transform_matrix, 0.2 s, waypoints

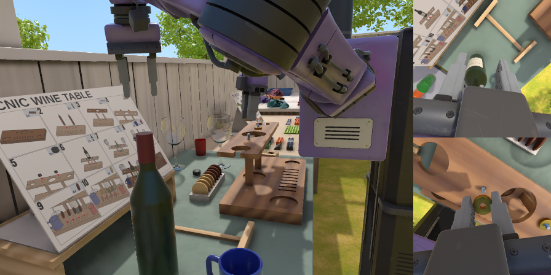R 279 -33 1016, 11 9 -99, 64 -77 0, 26. L 431 298 1125, 11 -18 -98, -87 -50 0, 42. Base. Camera 113 773 1153, 35 -91 -24, -94 -34 -5
right matrix: 0.761 0.640 0.107 0.279 0.634 -0.768 0.088 -0.033 0.139 0.001 -0.990 1.016; gripper: 0.026
left matrix: 0.487 -0.867 0.109 0.431 -0.847 -0.499 -0.184 0.298 0.214 -0.003 -0.977 1.125; gripper: 0.042
base: 0.000 0.000 0.000

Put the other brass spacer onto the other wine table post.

right matrix: 0.762 0.640 0.097 0.282 0.635 -0.768 0.081 -0.032 0.126 0.000 -0.992 0.998; gripper: 0.000
left matrix: 0.487 -0.867 0.109 0.431 -0.847 -0.499 -0.184 0.297 0.214 -0.003 -0.977 1.125
